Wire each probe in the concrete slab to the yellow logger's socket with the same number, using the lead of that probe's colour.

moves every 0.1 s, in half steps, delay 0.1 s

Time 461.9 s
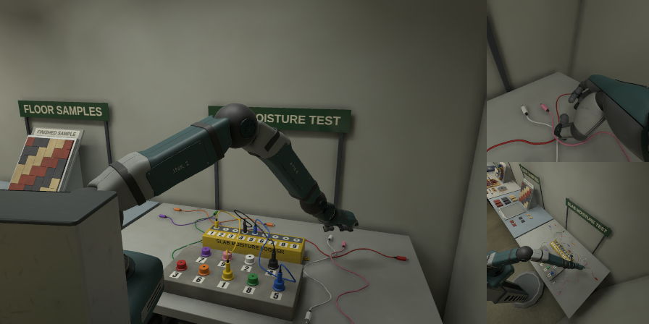C514 R585620498506578562600494497018t517524606i517570607m506544574e501528425

R541568532534518502500
R530558523527514501500
R519546515519510502500
R508526506510506500500
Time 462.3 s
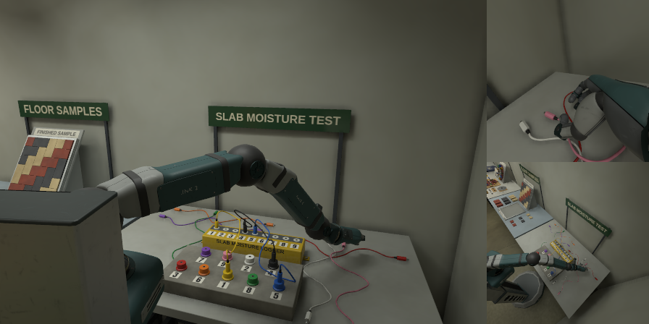C514 R592632505512565575599499485018t517524606i517570607m506544574e503544427

hold
hold
R501500498500500500500
hold
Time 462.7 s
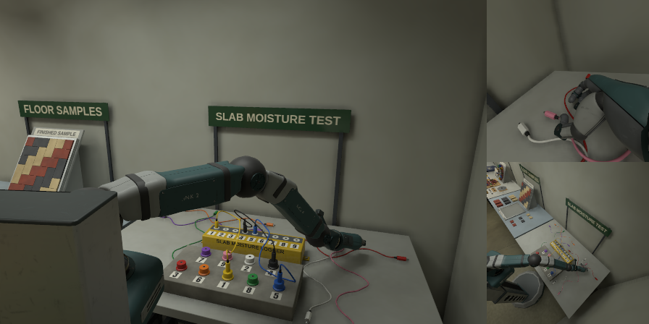C514 R593635505513561578599500483018t517524606i517570607m506544574e503549427

hold
R504504521500498500500
R506510541500496500500
R507516546500496500500
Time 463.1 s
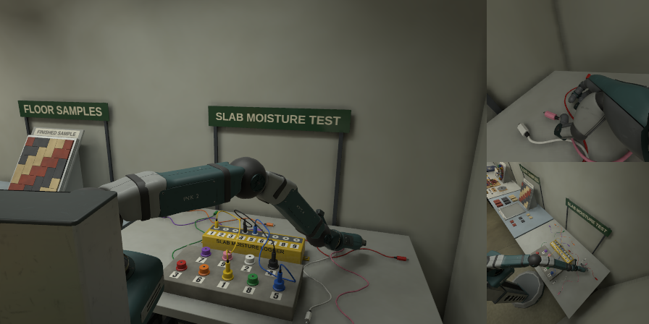C514 R594635507513561578599500483018t517524606i517570607m506544574e503551428

R508518542500496500500
R505520532
R503522522501498498500
R502520514
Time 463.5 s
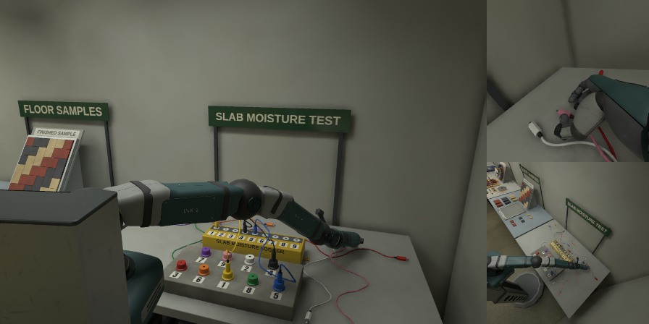C514 R595639516510561578599500486018t517524606i517570607m506544574e501565429

R501516506
R500508500500500500500
hold
hold
